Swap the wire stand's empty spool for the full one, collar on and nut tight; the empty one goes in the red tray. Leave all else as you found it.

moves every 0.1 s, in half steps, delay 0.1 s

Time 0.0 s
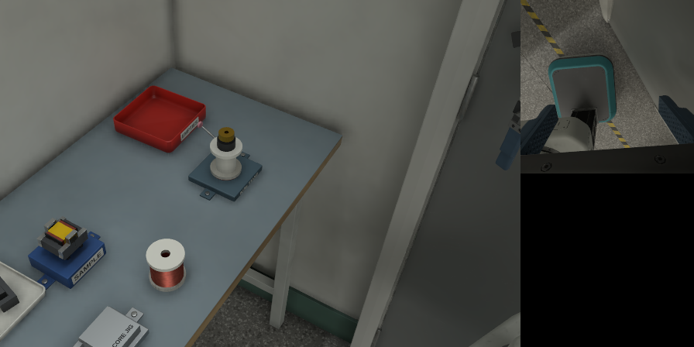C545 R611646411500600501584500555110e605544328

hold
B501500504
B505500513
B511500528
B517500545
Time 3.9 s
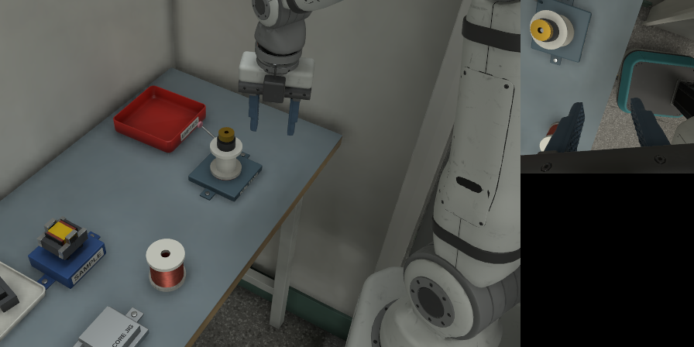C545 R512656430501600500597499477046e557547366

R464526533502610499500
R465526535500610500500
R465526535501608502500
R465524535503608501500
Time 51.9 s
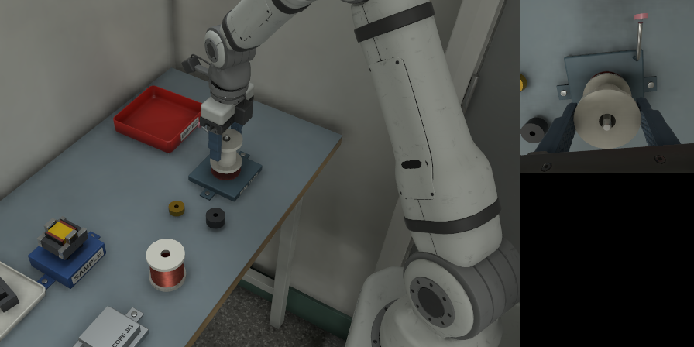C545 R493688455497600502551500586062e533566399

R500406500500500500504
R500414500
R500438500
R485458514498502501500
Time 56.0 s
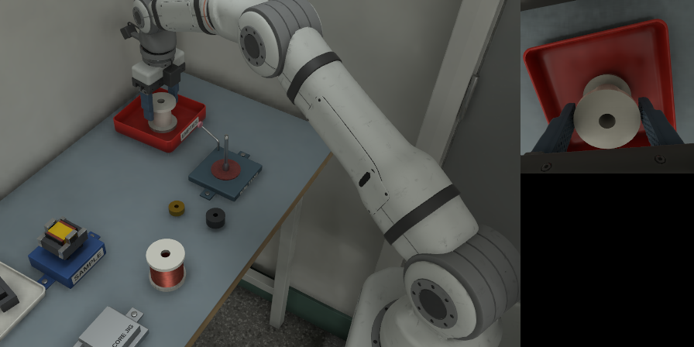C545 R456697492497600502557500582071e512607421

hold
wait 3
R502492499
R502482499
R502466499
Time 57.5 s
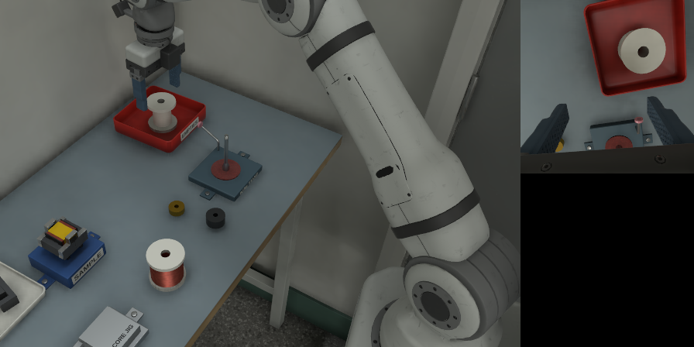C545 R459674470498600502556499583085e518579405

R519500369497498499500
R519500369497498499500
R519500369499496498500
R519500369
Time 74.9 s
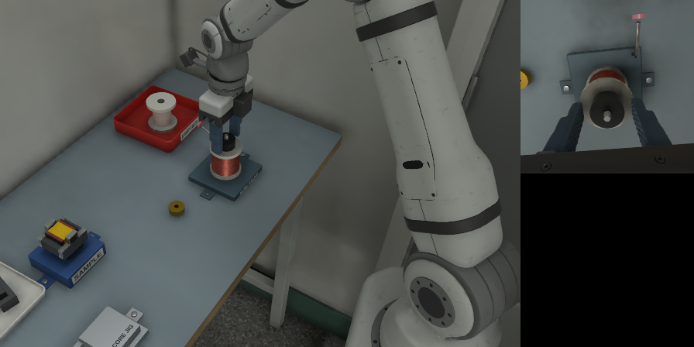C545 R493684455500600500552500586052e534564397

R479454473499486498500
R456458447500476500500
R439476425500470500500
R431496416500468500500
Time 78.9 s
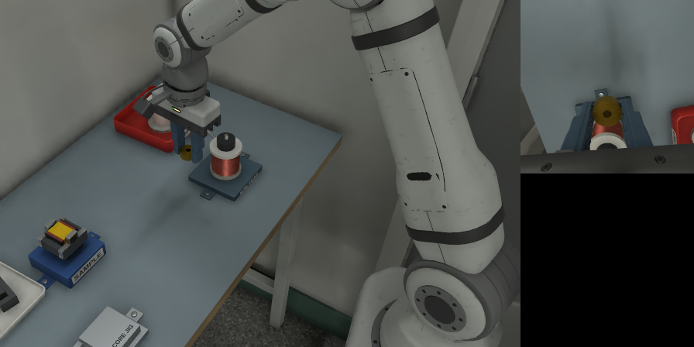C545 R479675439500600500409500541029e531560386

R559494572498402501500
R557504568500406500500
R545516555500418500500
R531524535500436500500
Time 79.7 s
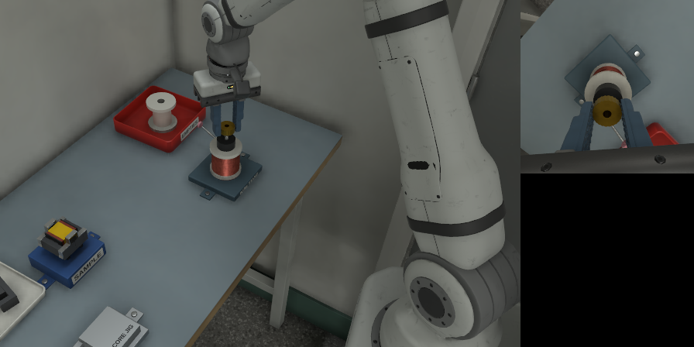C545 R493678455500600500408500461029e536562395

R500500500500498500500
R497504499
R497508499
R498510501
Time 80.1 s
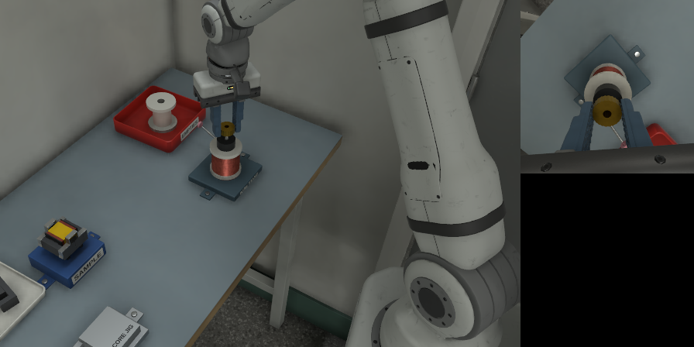C545 R493679455500600500408500461029e535563395

R500508500
R500508500
R500508500500506500500
R499506498500528500500
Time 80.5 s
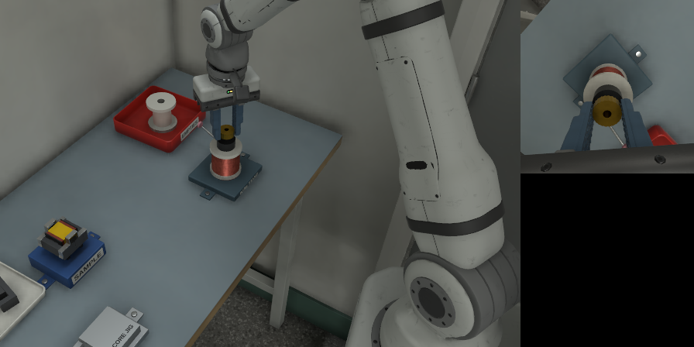C545 R493681455500600500408500461029e535563396

R499504498500556500500
R499504498500582500500
R499504498500602500500
R499504498500610500500
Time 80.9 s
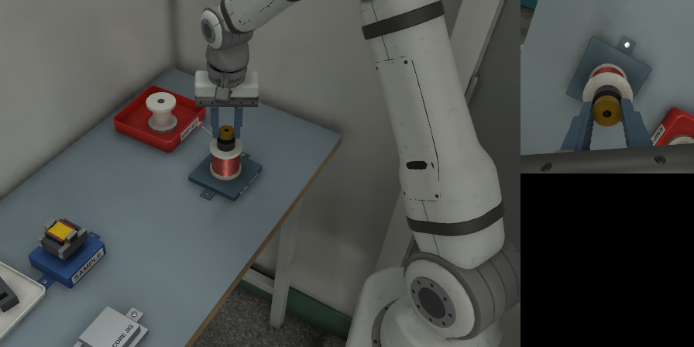C545 R493681455500600500401500515029e535563396

R499504498502612499500
R499504498502612499500
R497504499500612500500
R497504499500612500500
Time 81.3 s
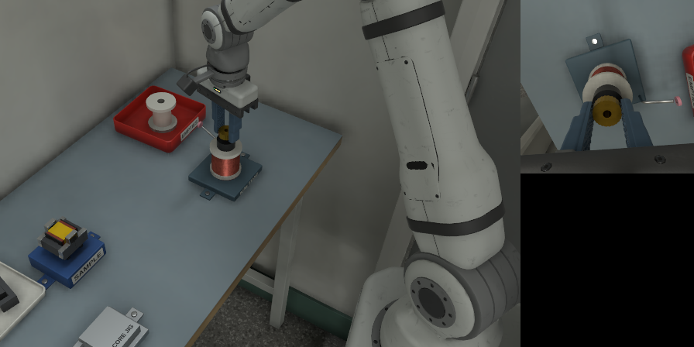C545 R493681455500600500434500575029e535563396

R497504499500612500500
R497504499500610500500
R497504499500612500500
R497504499500612500500
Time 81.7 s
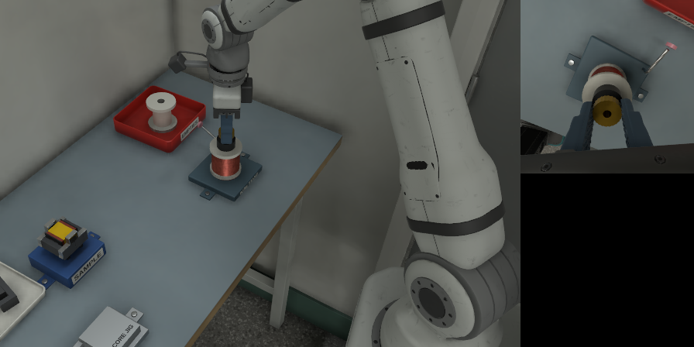C545 R493681455500600500507500600029e535563396

R497504499502612499500
R497504499502612499500
R498504501500612500500
R498504501500612500500
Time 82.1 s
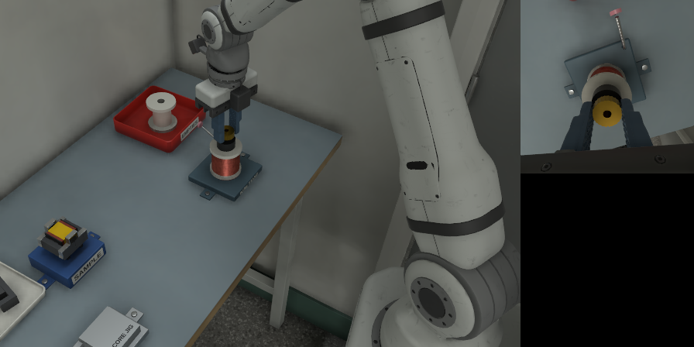C545 R493681455500600500577500564029e535563396

R498504501500612500500
R498502501500610500500
R498502501502610499500
R498502501502612499500
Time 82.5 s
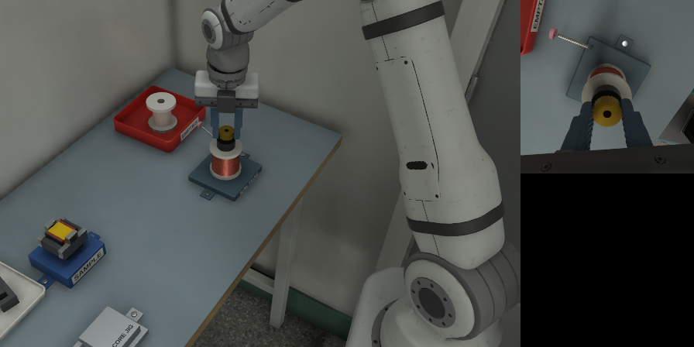C545 R493681455500600500599500490029e535563396

R498500501502612499500
R498500501500612500500
R500500500500612500500
R500498500500612500500
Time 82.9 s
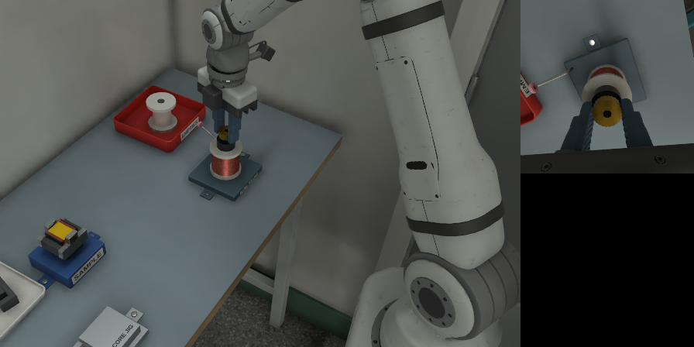C545 R493681455500600500562500421029e535563396

R500498500500612500500
R500496500501610497500
R500496500499610498500
R500496500500610500500
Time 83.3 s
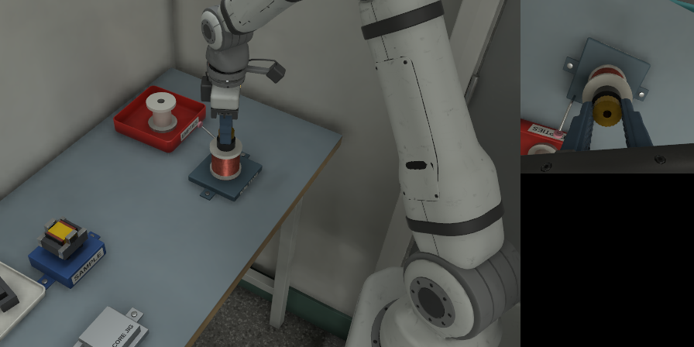C545 R493681455500600500476500403029e535564396

R500494500500604500500
R500494500500566500500
hold
R499494498500504500500
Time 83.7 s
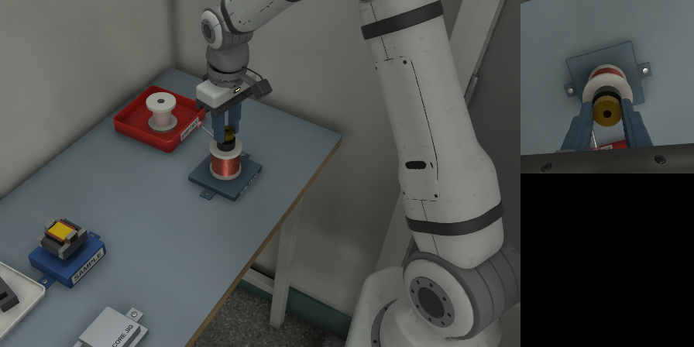C545 R493682455500600500434500425029e535564396

hold
hold
R500498500
hold
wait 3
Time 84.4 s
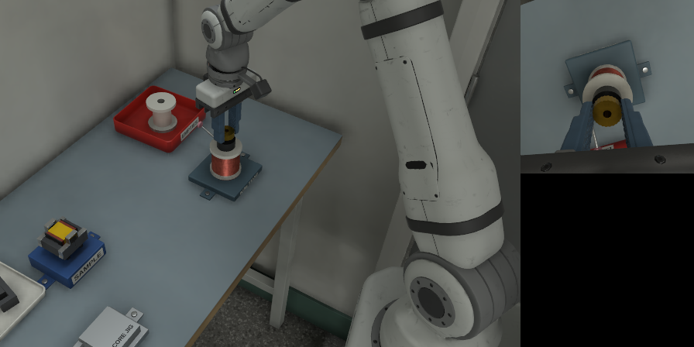C545 R493682455500600499433500426029e535564396

hold
hold
hold
R500500500500500500510
R500500500500500500508
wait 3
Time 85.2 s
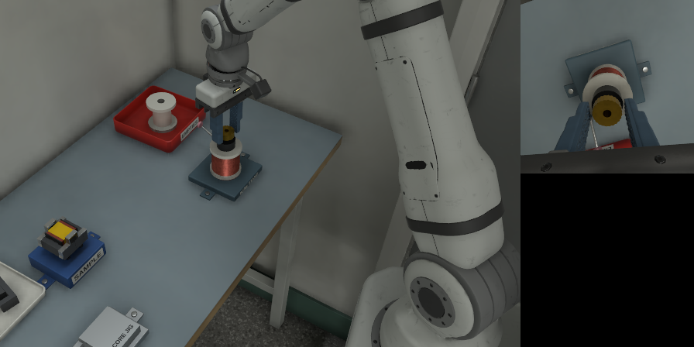C545 R493682455500600500433500426037e535564396

R502498499500472500500
R500496500500426500500
R499496498500394500500
R499500498500386500500
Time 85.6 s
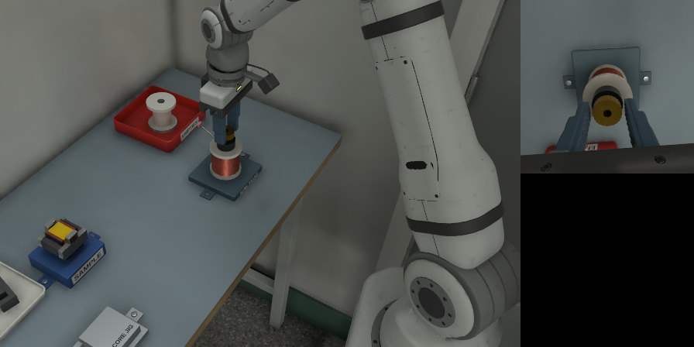C545 R493681455500600500462500408037e535563396

R502502499498386501500
R503502501498384501500
R501500502498384501500
R500500500500386500500
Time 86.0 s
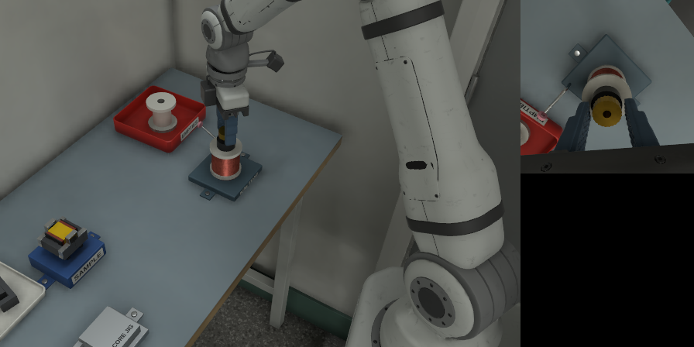C545 R493681455500600500552500415037e535563396

R500500500500386500500
R502498499498384501500
R500498500498384501500
R500500500498384501500
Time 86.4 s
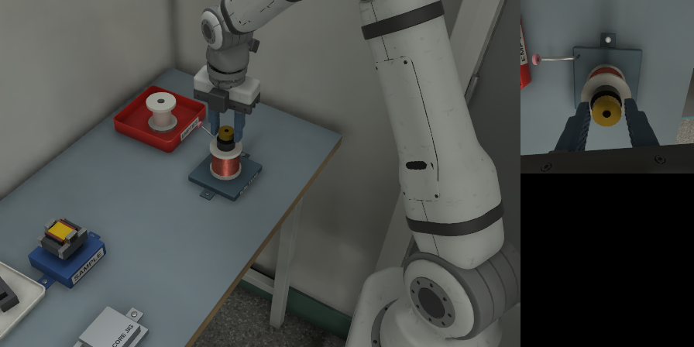C545 R493681455500600500596500471037e535563396

R499500498500386500500
R500500500500386500500
R500498500500384500500
R500500500498384501500
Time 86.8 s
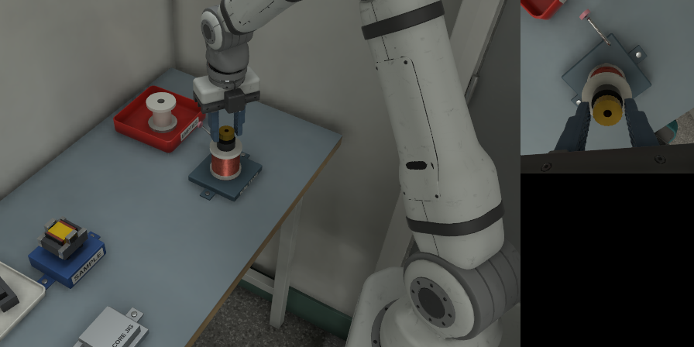C545 R493681454500600500586500552037e535563396

R500500500498384501500
R500500500500386500500
R500500500500386500500
R502500499500384500500
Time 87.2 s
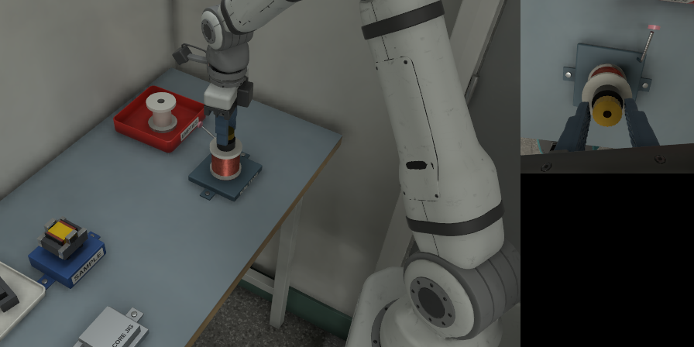C545 R493681454500600500509500600037e535563396

R502500499498384501500
R500498500498386501500
R500498500500386500500
R500500500500384500500
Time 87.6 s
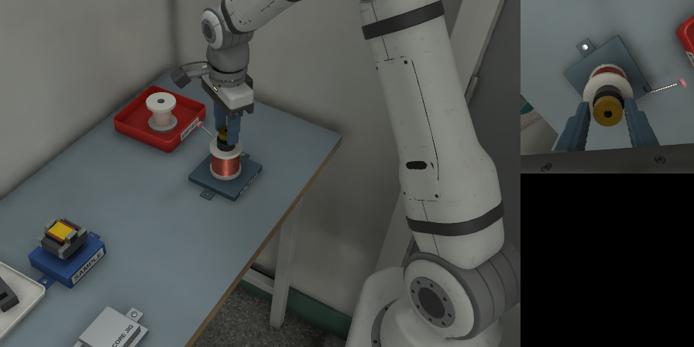C545 R493681454500600500440500580037e535563396

R500500500500384500500
R500500500498384501500
R500500500498384501500
R500500500500386500500
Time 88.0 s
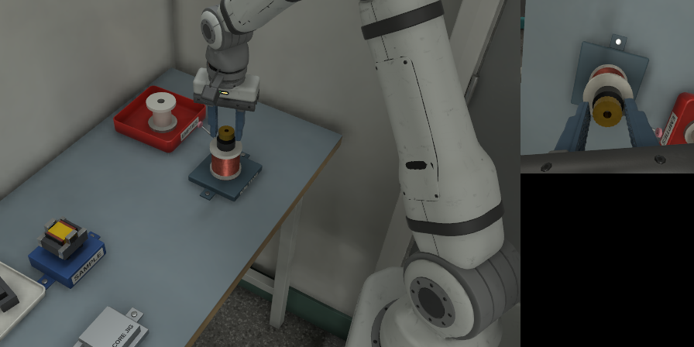C545 R493681454500600500400500509037e535563396

R500500500501414502500
R500498500500458500500
R500498500500490500500
R500500500500500500463
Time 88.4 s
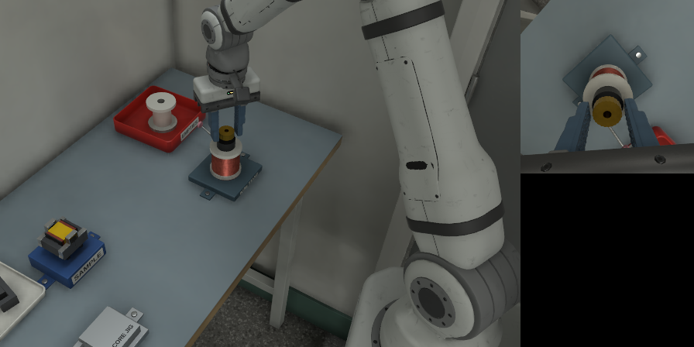C545 R493681455500600500408500460037e535563396

hold
hold
hold
hold
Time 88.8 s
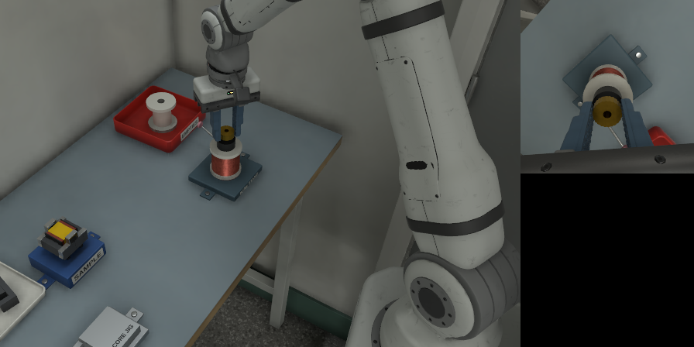C545 R493681454500600500408500460029e535563396

R500500500500530500500
R500500500500574500500
R500500500500604500500
R500500500500614500500
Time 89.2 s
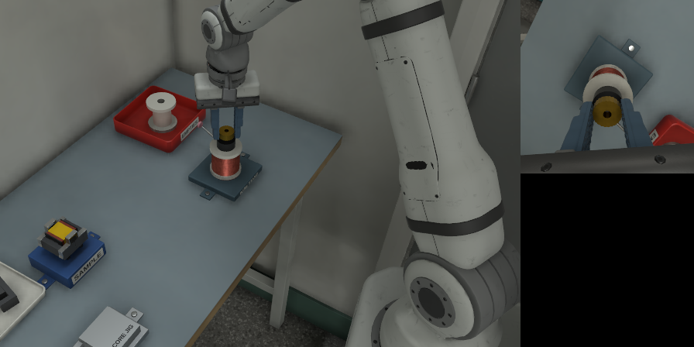C545 R493681454500600500400500504029e535563396

R500500500502616499500
R500500500502616499500
R500500500500616500500
R502500499500616500500
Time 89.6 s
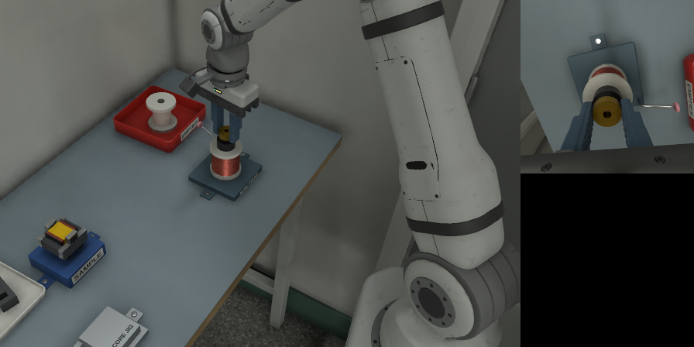C545 R493681455500600500436500577029e535563396

R502500499502614499500
R502500499502614499500
R502500499500616500500
R502500499500616500500
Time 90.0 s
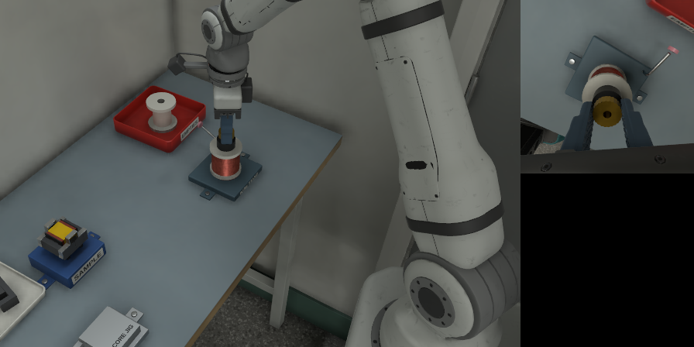C545 R493681455500600500503500600029e535563396

R502500499499616498500
R502500499499616498500
R502500499502616499500
R502500499502614499500
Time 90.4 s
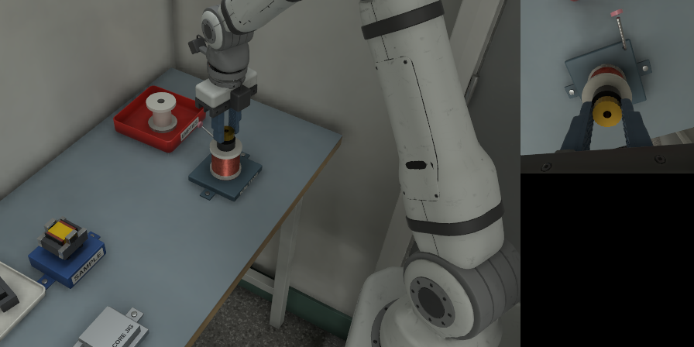C545 R493682455499600500583500556029e535563396

R502500499499614498500
R501500497499616498500
R501500497501616497500
R501500497501616497500
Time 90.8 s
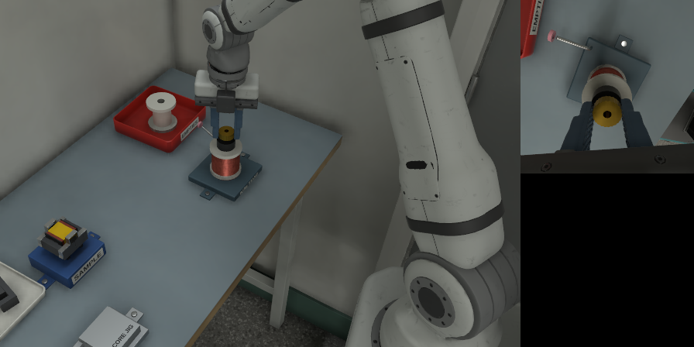C545 R493682455500600500597500476029e535563396

R501500497499616498500
R501500497500614500500
R499500498500614500500
R499500498499616498500
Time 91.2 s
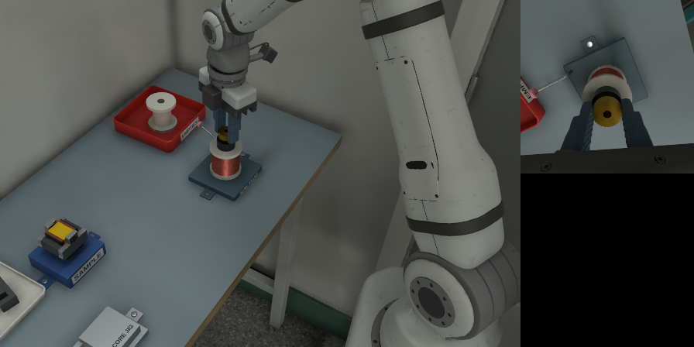C545 R493682455500600500557500418029e535563396

R499500498499616498500
R499500498500616500500
R499500498500616500500
R500500500500614500500
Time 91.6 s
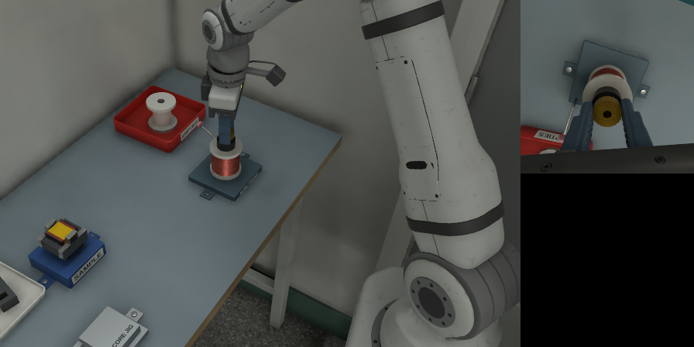C545 R493682455500600500476500403029e535563396

R500500500500586500500
R500500500500542500500
hold
hold
